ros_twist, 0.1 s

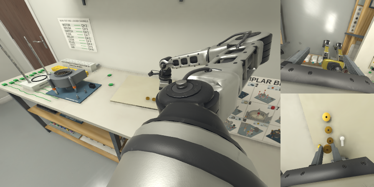R 154 -599 83, 0 0 -100, 22 -97 0, 27. L 300 164 442, 0 0 -100, 0 -100 0, 110. Base. Head -66 38. Camera 75 -79 488, 32 -72 -61, -91 -41 0

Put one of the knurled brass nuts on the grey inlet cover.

right_twist: {linear: {x: 0.147, y: 0.078, z: 0.063}, angular: {x: -0.07, y: -0.03, z: 0.68}}
right_gripper: {position: 0.017}
left_twist: {linear: {x: 0.000, y: 0.000, z: 0.000}, angular: {x: 0.00, y: 0.00, z: 0.00}}
left_gripper: {position: 0.110}
cmd_vel: {linear: {x: 0.000, y: 0.000}, angular: {z: 0.00}}
head: {pan: 0.00, tilt: 0.00}
